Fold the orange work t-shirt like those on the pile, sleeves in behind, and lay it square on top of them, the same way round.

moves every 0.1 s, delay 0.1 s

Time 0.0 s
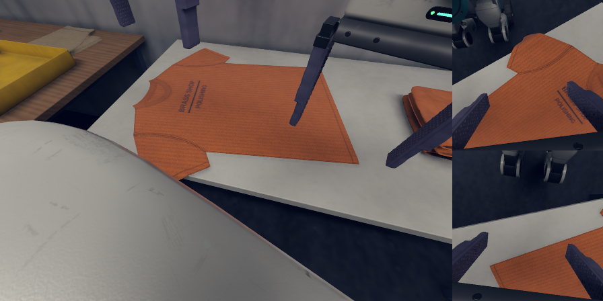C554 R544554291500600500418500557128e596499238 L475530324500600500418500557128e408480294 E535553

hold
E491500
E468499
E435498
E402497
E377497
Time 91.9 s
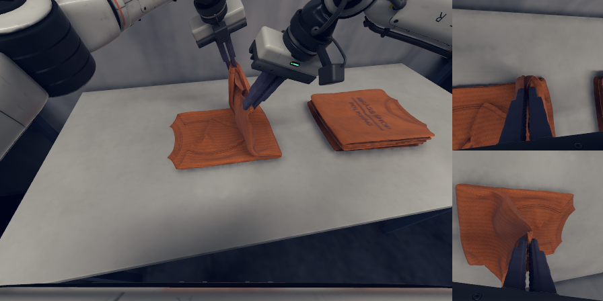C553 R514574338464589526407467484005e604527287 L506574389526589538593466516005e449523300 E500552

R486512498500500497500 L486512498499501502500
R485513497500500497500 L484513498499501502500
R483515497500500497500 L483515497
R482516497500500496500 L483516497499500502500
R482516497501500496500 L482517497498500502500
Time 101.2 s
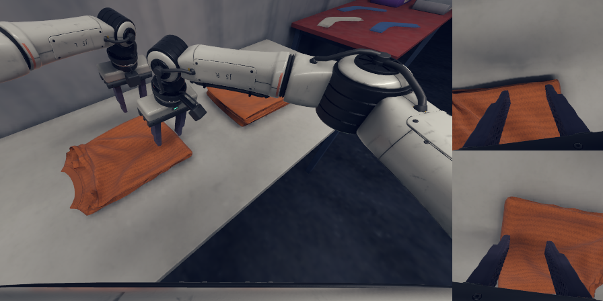C553 R457603340471594517428490432058e544538300 L420603377471594516573510568058e412530295 E500552

B500500482
R499500499 L498500500
R498500499 L498500499
hold
L500500500
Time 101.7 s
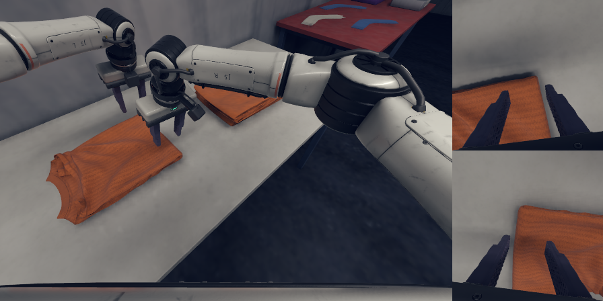C553 R457603340472594517428490432058e545538299 L419603377471594516573510568058e413530296 E500552

hold
hold
hold
R500504500500500500494 L500504500500500500494
R501507499 L500508500
R501510499 L500510500
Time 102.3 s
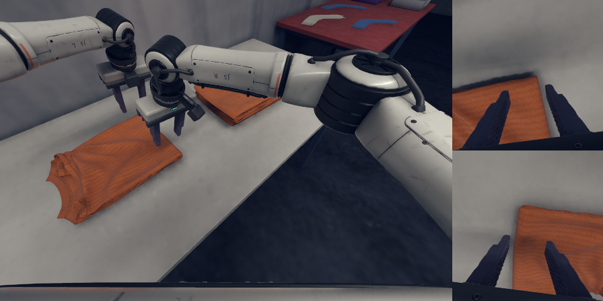C553 R457604340472594517428490432058e545538299 L419604377472594516573510568058e413530296 E500552

R501512499 L500511499
R501514499 L500513499
R501514499 L499514500
R500514499 L500514500501500499500
R500514499 L500514500
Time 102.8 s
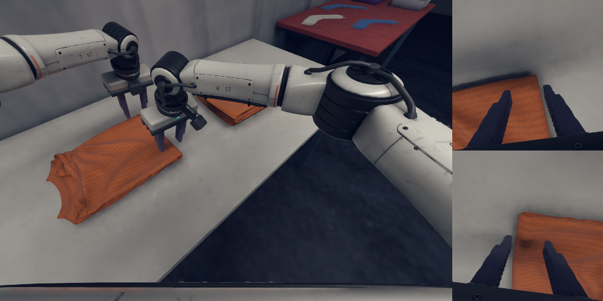C553 R457611339472595517428490432052e546542299 L419610377472594516573510568052e413533297 E500552

R500513500 L500514500
R501512500 L500513500
R500512500 L500511500
R500511500 L500511500
R500510500 L500510500
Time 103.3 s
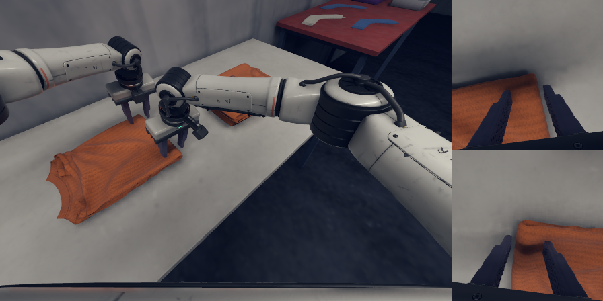C553 R457618339472595517428490432052e545545299 L419617377472595517573509568052e413536297 E500552

R500509500 L500509500
R500507500 L500507500
R500506500 L500506500
R500505500 L500505500
R500504500 L500505500
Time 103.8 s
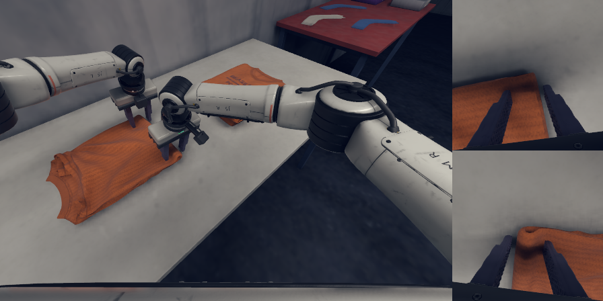C553 R457622339472594517428490432052e545548299 L419622377472595517573509568052e414539297 E500552

R500504500
hold
hold
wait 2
R500503500500501499495 L500503500500500500494
R499503500500501499490 L499503500500500500489
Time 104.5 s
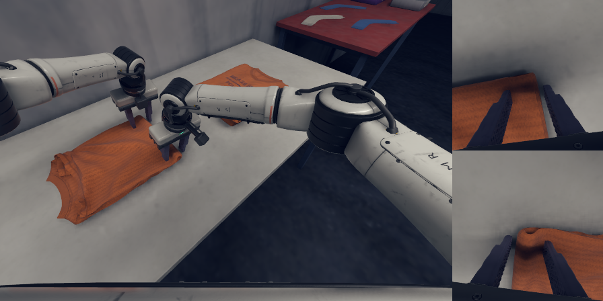C553 R457622339471594517428490432051e545548299 L419622377472594517573509568052e414539297 E500552

R498503499500500500500 L499503499499500500500
R498503498500500500485 L498503498499500500484
R498503498499500500500 L497503498499500501500
R499504499499500500490 L498503498499500501491
R499504499 L498504498
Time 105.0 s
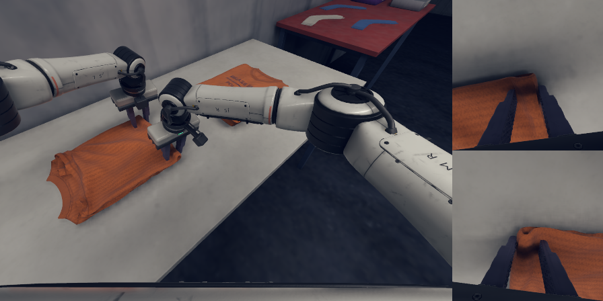C553 R456622338470594516427488432029e544548299 L418622377470594516572511568029e414539297 E500552

R499504499499500500497 L498504498499500500495
R499504498499500501500 L497504498499500501500
R499504498499500501492 L497504497499500501492
R498504497 L497503497498500501500
R498504497499500500493 L496504497498500501493
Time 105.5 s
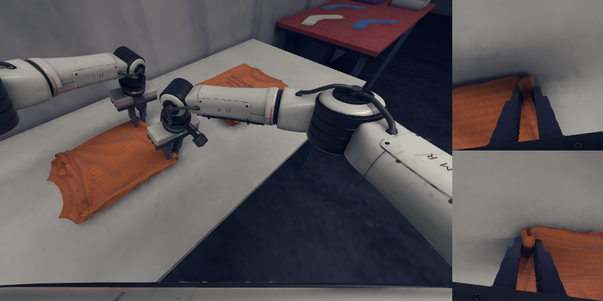C553 R455622338468594515428486432020e545549299 L417622376469594515572513568020e414539297 E500552

R498504497498500500500 L497504497
R498504498498500500495 L497504498499500501494
R497504497 L496504498498500501500
R498504497499500501494 L496504498
L497504498499500501500
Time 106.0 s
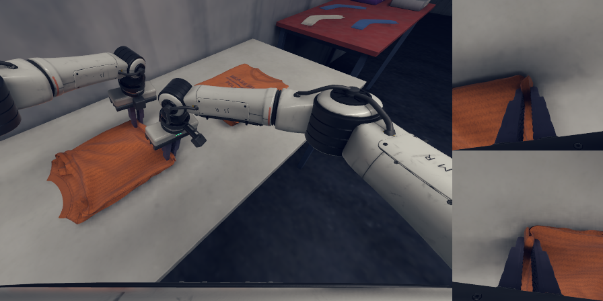C553 R454622337467594513428484433009e544549298 L416622375468594513572516567011e414539297 E500552

R499503498 L497503498
hold
L498504499499500500495
L498504499499500500495
L498504499500500500495
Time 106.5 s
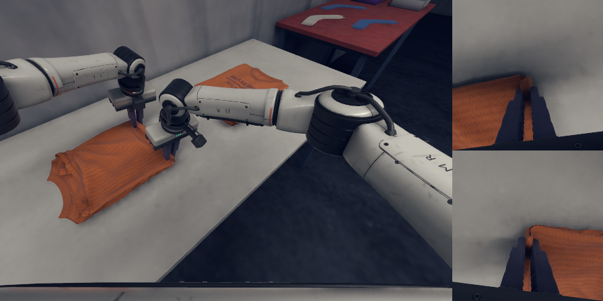C553 R454622336467593513428484433009e545549299 L416622374467594512572517567011e414539297 E500552

hold
hold
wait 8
R499501498 L498501499
R499499498498500500500 L498498499500500499500
R499496498498500500495 L498496499501500498500
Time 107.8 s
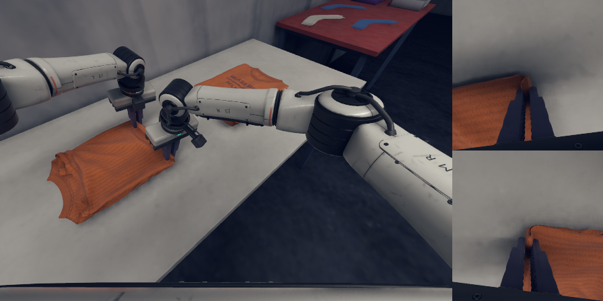C553 R454622336467593513428484433009e545549298 L416622374467594513572516567008e414539297 E500552

R499494498 L498494499502500498500
R499492498 L499492499502500498500
R499490498499500501500 L499490499502500498500
R499488499 L499489499502500498500
R499487499499500501500 L499488499503500498500
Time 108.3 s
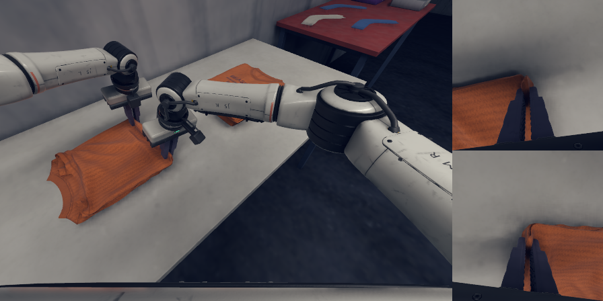C553 R453619335466594511428482433008e545547299 L415619373470594515573512568008e409536295 E500552

R499487498 L499486499503500497500
R499486498499500501500 L499485498502500497500
R499483498 L500483498502500497500
R498481498499500501500 L499481498503500497500
R498479497 L498479497503500497500
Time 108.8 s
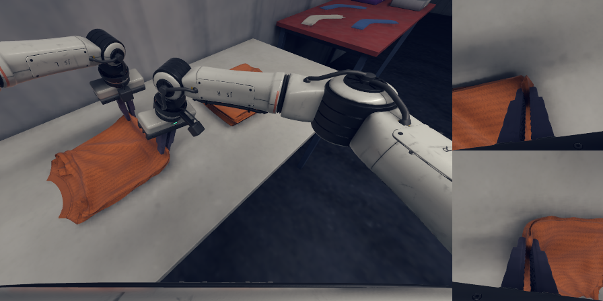C553 R453610334464593510428480433008e546544299 L415610372475595520573505568008e402531291 E500552

R498477497500500501500 L498477497503500497500
R498475497500500502500 L498475497503500496500
R498474496499500502500 L498474497503500496500
R498473496 L498473497503500496500
R498473497499500501500 L499473497503500496500e490486489
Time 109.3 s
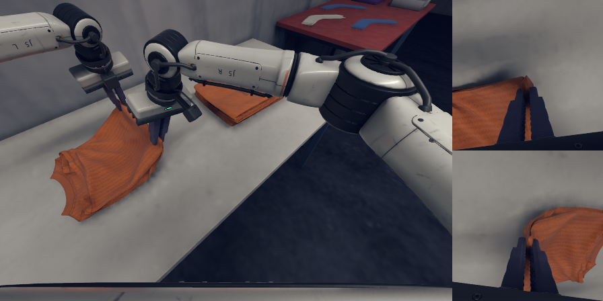C553 R452597333462592509429477433008e547538300 L414597371481595526573496568008e394526285 E500552

R499473497499500501500 L499473497503500497500e491487489
R500473497500500502500 L500473497503500497500
R500474497 L500474498502500497500
R500474498500500501500 L500474498502499498500
R501475499 L500475499502499499500
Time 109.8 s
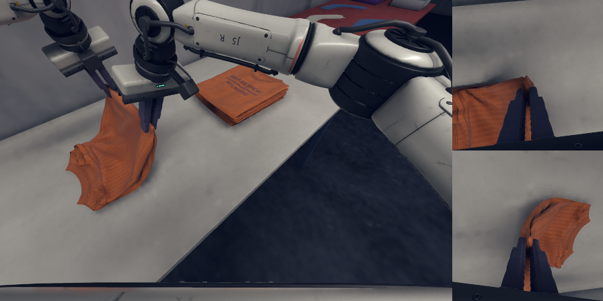C553 R451583331460591509429475434008e548531300 L413583369487594531573488567008e390520280 E500552

R501475498500501501500 L501476499502500499500
R500476498 L501475498502500498500
R500476498500500501500 L500476498
R500476498 L500477498501500499500
R501477499500500501500 L501478499502500499500
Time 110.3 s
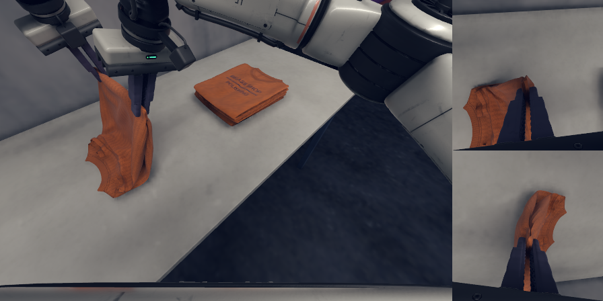C553 R451569330459591509429474434008e548524299 L414569368490593534572483568008e389516278 E500552

R500478499 L500478499502500499500
R500479498 L500479499502500499500
R500481498500500501500 L501479499502500499500
R500481499 L500481499501500499500
R501482499 L500482499501500499500
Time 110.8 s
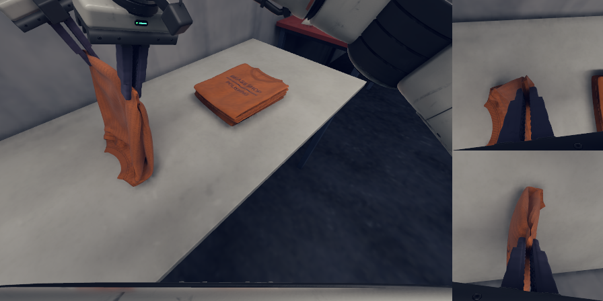C553 R451558329458590509430474434008e547519297 L414558367491592537572480567008e389512276 E500552

R500483498500500501500 L500483499501500499500
R500484499 L501484499501500499500
R501485500 L501485499502500499500
R501487499 L501487499
R500488499500501501500 L500488499501500499500
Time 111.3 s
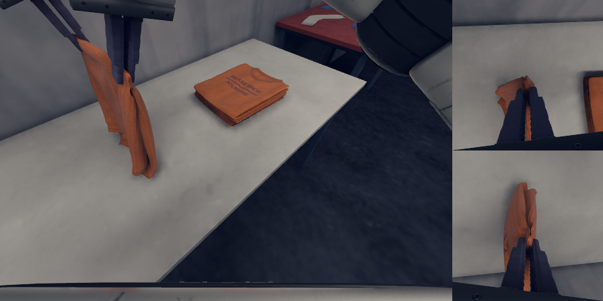C553 R452548329457590509430473434008e546514296 L414548367493592539571477566008e389510275 E500552

R500489499 L500489500
R501490499 L500491500
R500494499 L500494500501500500500
hold
L500500500
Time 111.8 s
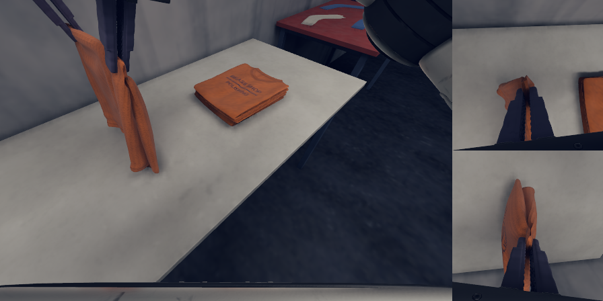C553 R452543328456589510430472434008e546511295 L414543367494591540571475566008e390508275 E500552

hold
hold
hold
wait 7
R500498500 L500497500e501494499
R500491500e500492500 L500491500e501488499
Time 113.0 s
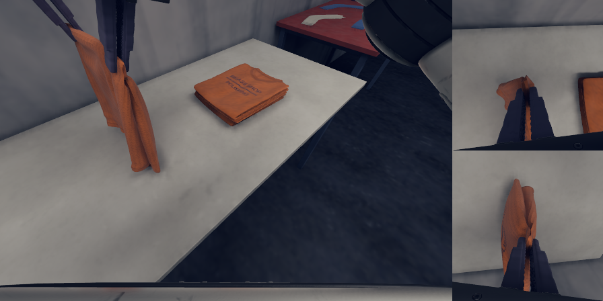C553 R452543328456589510430472435008e546512295 L414543366494591540571475566008e390508275 E500552

R500483500e500484500 L500483500e500482500
R500476500e500477499 L500476500e501478500
R500474499e499476499 L500474500e502477500
R500477499e499479499 L500477500e501479500
R500480500e500481500 L500480500e500481500
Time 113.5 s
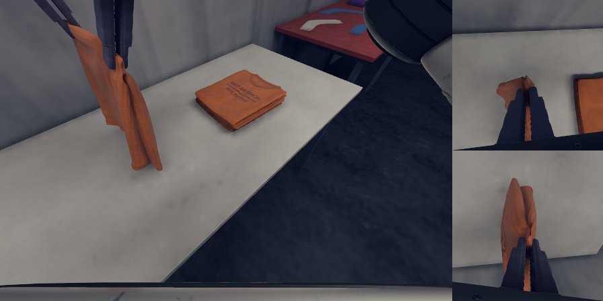C553 R452541328456589510430472435008e545512295 L414541367494591540571475566008e390508275 E500552

R500481500e500481500 L500482500e499481500
R500483500e501482501 L500484500e499482500
R500490500e503487502 L500489500e498486499
R501497500 L500496500
hold
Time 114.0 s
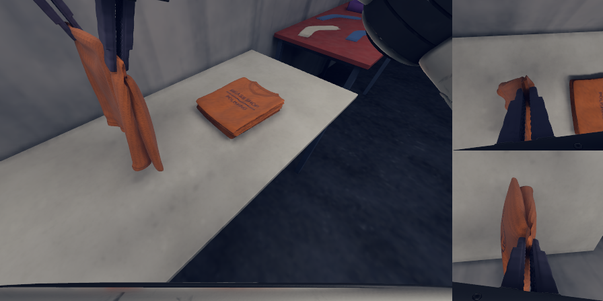C553 R452543328456589510430472434008e545511295 L414543367494591540571475566008e390507275 E500552

hold
hold
hold
hold
hold
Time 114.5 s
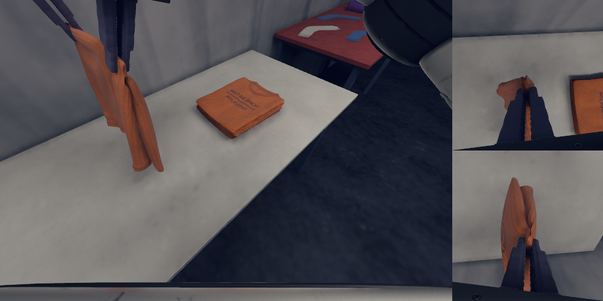C553 R452543328456589510430472435008e546511295 L414543367494591540571475566008e390507274 E500552

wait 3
R502499502 L502499502
R505499505501500499500 L505499505501500500500
R507499507502500499500 L507499507502499500500
R508499508502500499500 L508499508502499499500
R509498508503500499500 L509499509502499499500
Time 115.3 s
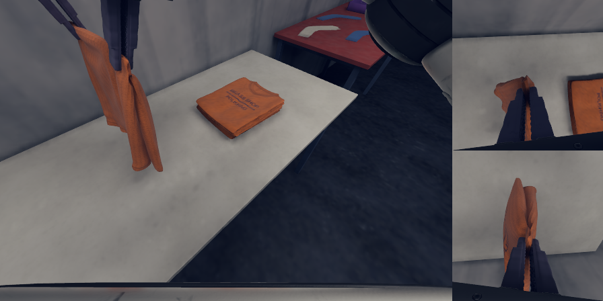C553 R453543330457590511429474434008e546511295 L416543368494591542571474566008e391507276 E500552

R509498509503500498500 L510499510502500500500
R510499510503500498500 L511499511503500500500
R511499511503500498500 L511499512503499500500
R512498512503500498500 L512498513503499500500
R513498513503500498500 L513498513503499500500
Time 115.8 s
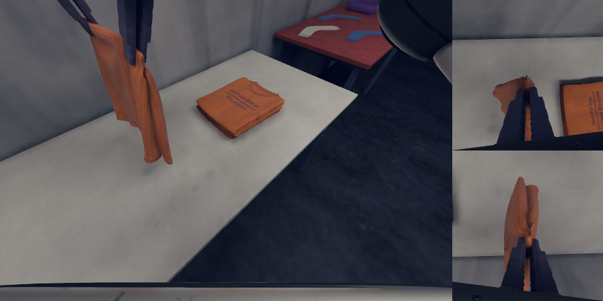C553 R459542335460590516429480433008e549510295 L422542374494589545570471566008e395506279 E500552

R513498513504500498500 L513498513503499500500
R513499513504500498500 L513499514503499500500
R513499513504500498500 L514499514503499499500
R513498513503500498500 L514498514504499499500
R512498512503499498500 L513498513
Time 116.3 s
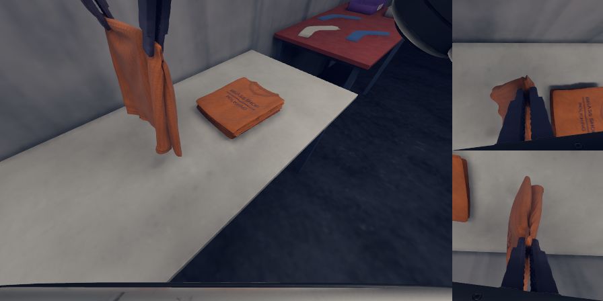C553 R466542342463590522428487432008e552510295 L429542381494587549568468566008e402506284 E500552

R512498512504500498500 L512498513503500500500
R512498512504500498500 L513498513503499500500
R512498512503500498500 L512499512503499500500
R511499511503500498500 L511499511503499500500
R510499510503500498500 L510499510503499500500
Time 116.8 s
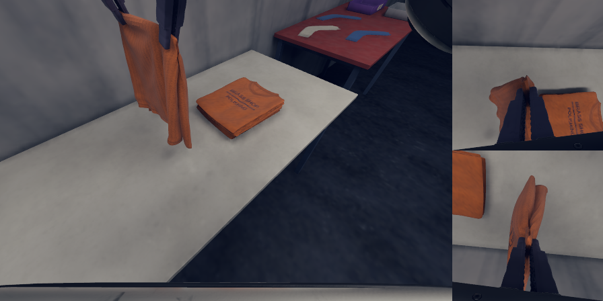C553 R472541349466590527428494430008e555509295 L436541388493584553567464565008e409506288 E500552

R509499509503500499500 L509498509503500500500
R508498508502500499500 L508498509
R507499507502500499500 L507499508502499500500
R505499505502500499500 L506500506
R503499503 L503500503
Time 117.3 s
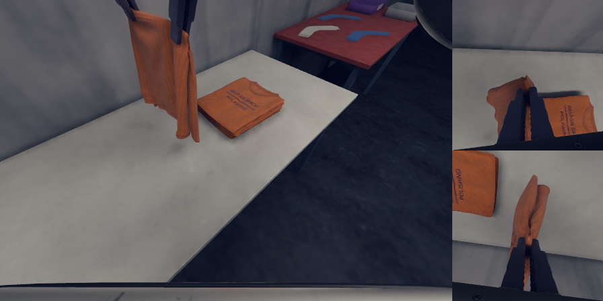C553 R477541354468590531428498430008e557509295 L441540393493582556567462564008e414506290 E500552

L501499501
hold
hold
hold
hold
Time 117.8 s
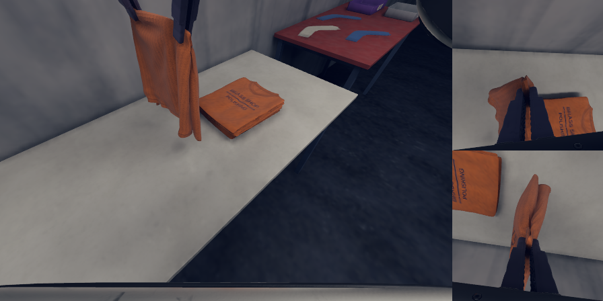C553 R478540355469590531428499430008e557509295 L442540394493582557566462564008e415506291 E500552

B499500496
B495500485
B490500470
R503499499 L503499499 B486501455
B482501443
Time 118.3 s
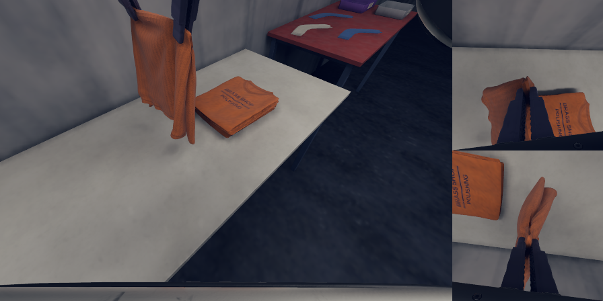C553 R478541355469590531428499430008e557509295 L442541394493582557566461564008e416506290 E500552

L502499500 B480501434
R501499499 L501499500 B478501430
B478501431
B480501435
B483501442
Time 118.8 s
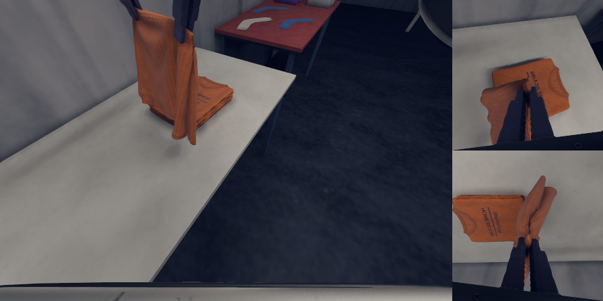C553 R478540355468589531429499430008e558509295 L442540394492582557566462564008e416506291 E500552

B486501453
L498500501 B490501467
R499500500 L498500500 B495500483
B499500491
R498501501 L497501501 B503500483
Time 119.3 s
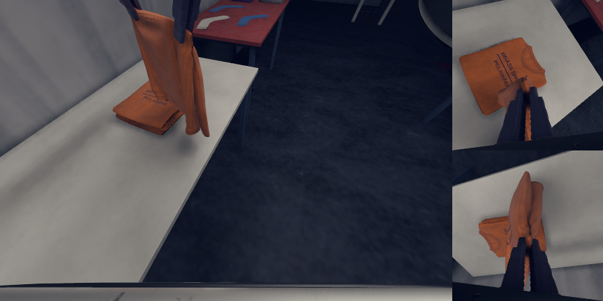C553 R478540355468589532429499430008e558509296 L442540394492582557566462564008e416506291 E500552

L499500501 B507500466
R502500501 L503500501500501500500 B510500451
R504500501 B512499440
L502500501 B513499434
B512499433
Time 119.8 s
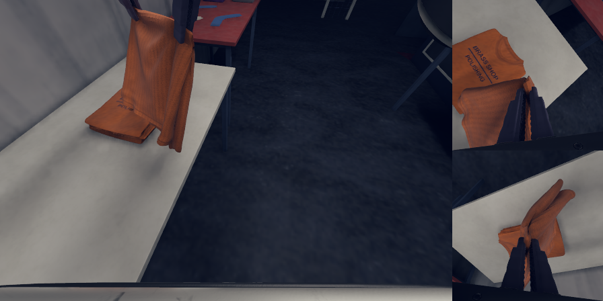C553 R478540355469590532428499430008e558509295 L442540394493582557567461564008e416506291 E500552

B511499438
B510499448
L499499499 B507500462
B504500478
R498499499 L497499498 B503500493
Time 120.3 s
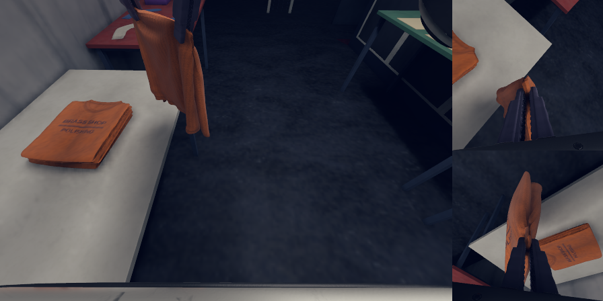C553 R478541355468589531429499430008e557509295 L442540394493582557567462564008e416506290 E500552

R497499499 L497499498 B508500500
R498500500 B517500501
B528500500
L501502503500500500500 B538500500
B547500500
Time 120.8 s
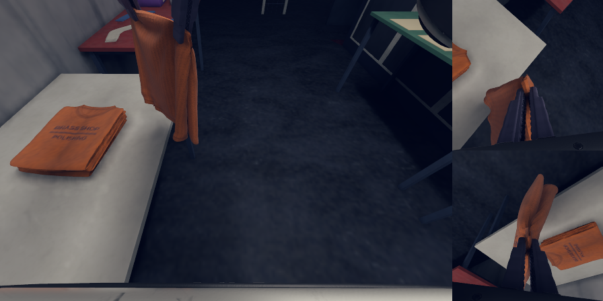C553 R478540355469589532428500430008e557509296 L442540394493582557567461564008e415506291 E500552

B553500500
B559500499
B563500499
B566500500
B568500500
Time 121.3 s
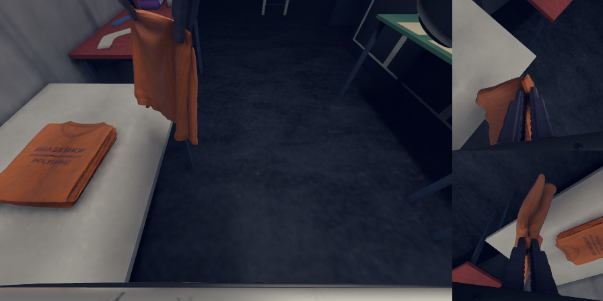C553 R478540355469590532428499430008e557509296 L441540394493582557566461564008e415506291 E500552

B568500500
B567500499
B564500499
B559500500
B553500500
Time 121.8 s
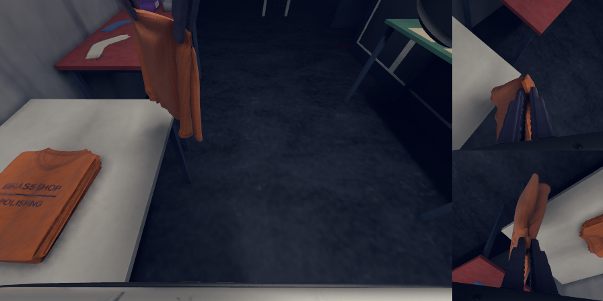C553 R478541355469590531428499430008e557509295 L442540394493582557566461564008e415506290 E500552

B547500500
B539500500
B530500500
B520500500
B510500500
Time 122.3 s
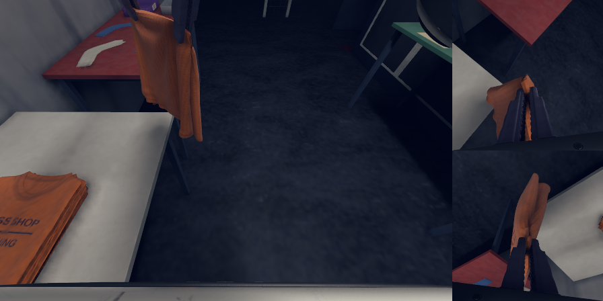C553 R478541355468590531429499430008e557509295 L442541394493582557566461564008e415506290 E500552

hold
hold
hold
hold
hold
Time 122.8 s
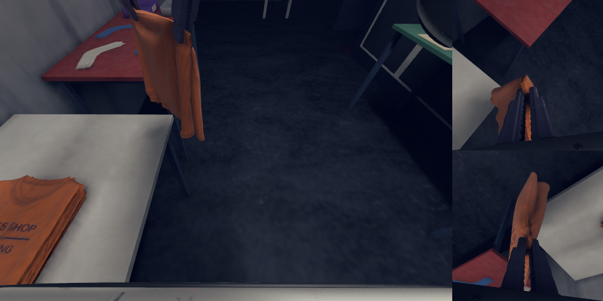C553 R478540355468590532429499430008e557509296 L442540394493582557566461564008e415506291 E500552

hold
hold
hold
hold
hold
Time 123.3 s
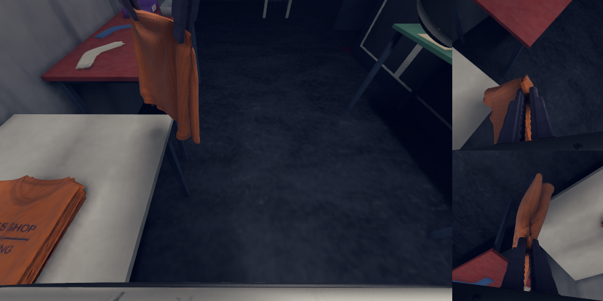C553 R478540355468590531429499430008e557509296 L442540394493582557566461564008e415506290 E500552

hold
hold
hold
hold
hold
